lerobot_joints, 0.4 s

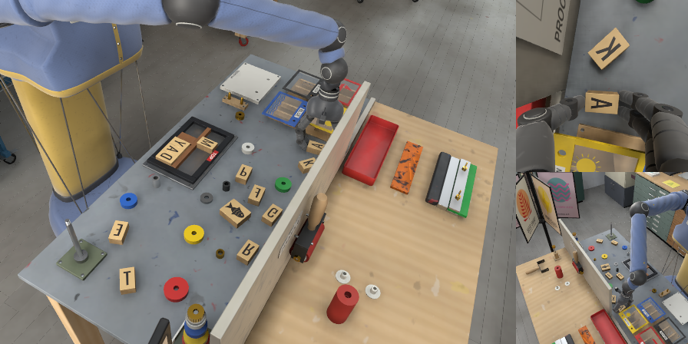R joints 106 -12 -122 65 -68 24 -29, 860 229 28, 8 -8 -99, -96 -28 -5, 54, tips 0 -39 177, 15 37 179, -15 37 179. Torso joints 645. Base. Camera 1172 -743 938, -32 60 -73, 82 56 11
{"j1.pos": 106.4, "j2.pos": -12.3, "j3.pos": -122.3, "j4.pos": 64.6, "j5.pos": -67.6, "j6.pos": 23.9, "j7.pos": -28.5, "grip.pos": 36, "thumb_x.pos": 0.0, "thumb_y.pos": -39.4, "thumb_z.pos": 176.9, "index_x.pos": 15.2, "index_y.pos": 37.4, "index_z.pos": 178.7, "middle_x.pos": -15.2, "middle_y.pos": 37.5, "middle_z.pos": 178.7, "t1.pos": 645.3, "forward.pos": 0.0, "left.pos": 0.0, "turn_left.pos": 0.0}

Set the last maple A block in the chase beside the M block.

{"j1.pos": 106.6, "j2.pos": -11.8, "j3.pos": -122.0, "j4.pos": 65.9, "j5.pos": -67.6, "j6.pos": 23.4, "j7.pos": -27.9, "grip.pos": 24, "thumb_x.pos": 0.0, "thumb_y.pos": -30.1, "thumb_z.pos": 174.9, "index_x.pos": 15.2, "index_y.pos": 28.8, "index_z.pos": 176.3, "middle_x.pos": -15.2, "middle_y.pos": 28.9, "middle_z.pos": 176.3, "t1.pos": 645.3, "forward.pos": 0.0, "left.pos": 0.0, "turn_left.pos": 0.0}
